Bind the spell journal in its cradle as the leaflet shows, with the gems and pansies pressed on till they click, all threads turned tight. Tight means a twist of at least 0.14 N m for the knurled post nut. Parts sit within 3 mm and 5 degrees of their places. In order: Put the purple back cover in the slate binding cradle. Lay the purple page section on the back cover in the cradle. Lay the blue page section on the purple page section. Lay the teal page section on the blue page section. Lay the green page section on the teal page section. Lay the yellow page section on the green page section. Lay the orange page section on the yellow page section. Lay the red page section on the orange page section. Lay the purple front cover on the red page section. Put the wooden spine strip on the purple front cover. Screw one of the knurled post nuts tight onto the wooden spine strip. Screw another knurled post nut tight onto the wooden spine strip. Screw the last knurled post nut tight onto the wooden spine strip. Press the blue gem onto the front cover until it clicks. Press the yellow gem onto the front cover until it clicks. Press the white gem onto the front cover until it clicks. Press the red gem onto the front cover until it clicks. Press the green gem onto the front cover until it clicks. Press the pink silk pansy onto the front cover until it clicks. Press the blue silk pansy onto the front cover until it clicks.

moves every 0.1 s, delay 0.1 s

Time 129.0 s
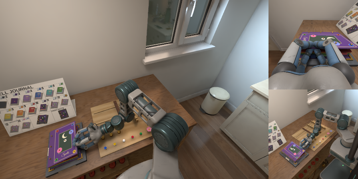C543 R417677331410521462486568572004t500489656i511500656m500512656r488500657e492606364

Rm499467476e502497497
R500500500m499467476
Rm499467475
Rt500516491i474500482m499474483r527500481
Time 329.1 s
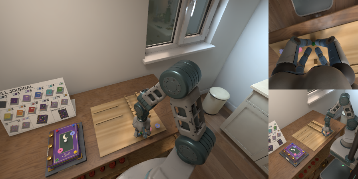C543 R512688353501600500420501561023t500479657i521500657m500521657r479500657e534559330

R500505500
hold
hold
Rt500505500i496500500m500495500r504500500
hold
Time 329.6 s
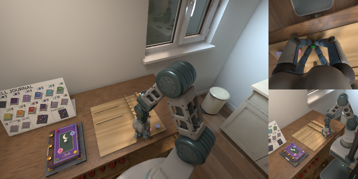C543 R512690353500600500420500560023t500479657i521500657m500521657r479500657e534559331

Ri496500500r505500500
Rt500505500i495500500m500495500r505500500
Rt500505500m500495500r502500500
Rt500501500i499500500m500499500
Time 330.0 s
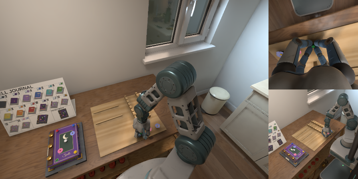C543 R512690353500600500420500560014t500484658i517500658m500516658r483500658e534559331

Rt500502498i498500498m500498498r503500498
hold
Ri498500499
Rt500501499r502500499
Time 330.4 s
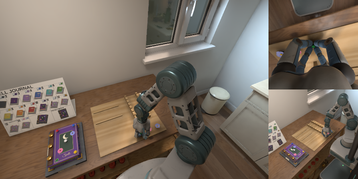C543 R512690353500600500420500560013t500484657i517500657m500516658r484500658e534559331

hold
hold
R500498500
R500494500
R497481499
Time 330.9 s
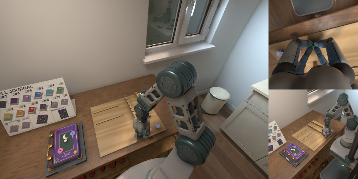C543 R512689353500600500420500560014t500484657i517500657m500516657r484500657e534559331

R494468497
R491461496
R488463496
R477473492
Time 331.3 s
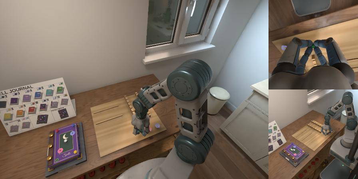C543 R509676352499600500420499560014t500484657i517500657m500516657r484500657e540554323

R464484487
R453494483500500499500
R449498481
R448500480
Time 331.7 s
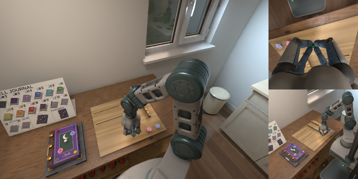C543 R491670345500600501420500560014t500484657i517500657m500516657r484500657e534552321

R447500480
R447500480
R447500480e464509500
R447500480e465511498
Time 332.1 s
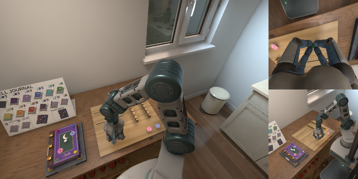C543 R469671337501600500420500560014t500484657i517500657m500516657r484500657e519555322

R448500480
R447500481
R447500481
R448500480
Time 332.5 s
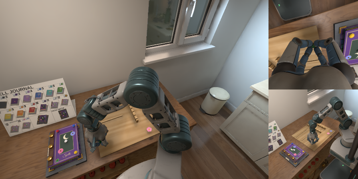C543 R450671330501600500420500560014t500484657i517500657m500516657r484500657e507560321

R447500480
R447500481
R448500481
R448500480
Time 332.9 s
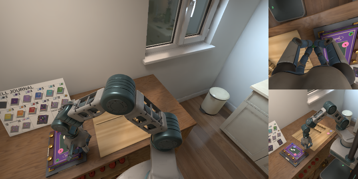C543 R428671322501600500420501560014t500484657i517500657m500516657r484500657e490565319

R447500480
R447500480e462522490
R450501481
R460504485
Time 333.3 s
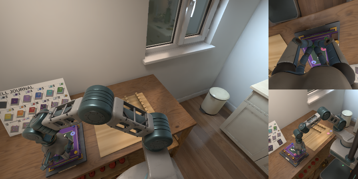C543 R404672312501600500420501560014t500484657i517500657m500516657r484500657e468575315

R472508490
R486509495
R496507499
R500504501
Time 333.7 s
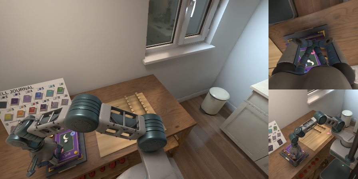C543 R396675309501600500420500560014t500484657i517500657m500516657r484500657e461580313

hold
hold
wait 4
R501503500t500503499i494500497m500494498r505500498
R501505500t500504499r506500498
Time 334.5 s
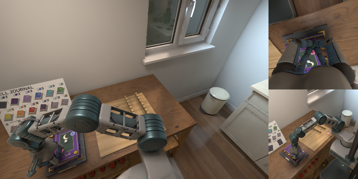C543 R396675310500600500420500560014t500484657i517500657m500516657r484500657e462580313

R501506500i494500497m500494497r506500497
R500505500
R500504500
R500504500
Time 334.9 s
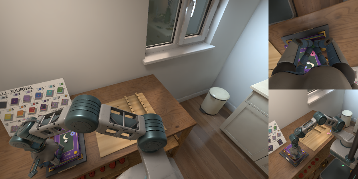C543 R396677310500600500420500560012t500484657i516500657m500516657r484500657e461580313

R500506500
R500506500
R500504500
hold
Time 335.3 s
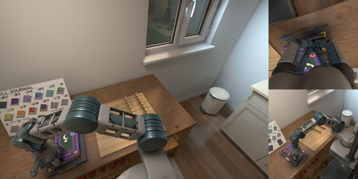C543 R396679310500600500420500560012t500484657i516500657m500516657r484500657e460581313

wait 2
R501500500
R501497500
R501496500
hold
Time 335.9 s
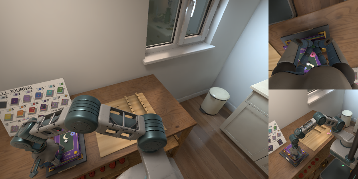C543 R397678310500600500420500560012t500485657i516500657m500516657r484500657e461581313

hold
Rr502500499
R500501500r503500499
R501494500i499500500m500498500r501500500
R503483501500499500500t500499500i501500500m500501500r499500500
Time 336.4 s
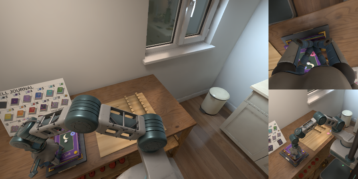C543 R396678310500600500420500560008t500487656i513500656m500513656r488500655e461580313

R516479506500498500500t500495500i504500500m500504500r496500500
R535486514500498500500t500484501i517500501m500517501r483500501
R550495520500497500500t500484501
R556499522500497500500i513500501m500513501r487500501
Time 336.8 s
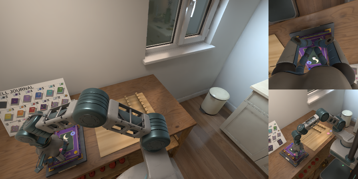C543 R409671315500600501418499557032t500474657i525500656m500525657r476500656e473572316

R556500521499497500500i506500501r493500501
R556500521499497499500e544484510
R557499522500497499500e544485508
R557499522500497499500e543485507
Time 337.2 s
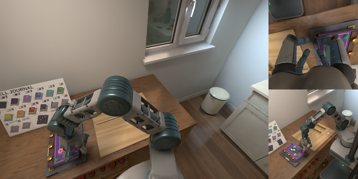C543 R432671324499600500416499554042t500470657i530500657m500531657r470500657e492564320

R556499522500497499500e542485506
R556500522500497499500e542489504
R557500522500497499500e542488503
R557500522500497499500
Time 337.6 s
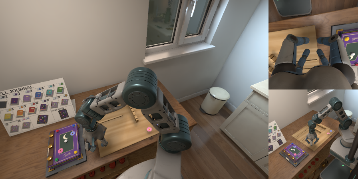C543 R456671333499600500413499550042t500469657i530500657m500531657r469500657e510559321

R556500523500497499500
R556500523500497499500
R557499522500497500500
R557500522500497500500
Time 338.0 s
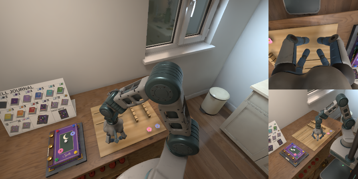C543 R476671341499600500411499546042t500469657i530500657m500531657r469500657e522556322

R557500522500497499500
R556500522500497499500
R556500522500497499500
R556500522500497499500
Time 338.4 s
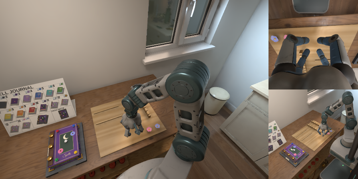C543 R500671350499600500409499542042t500469657i530500657m500531657r469500657e538553321

R553503520500497499500
R545509517500497499500
R533517512500497499500
R521523509500497499500e500511514
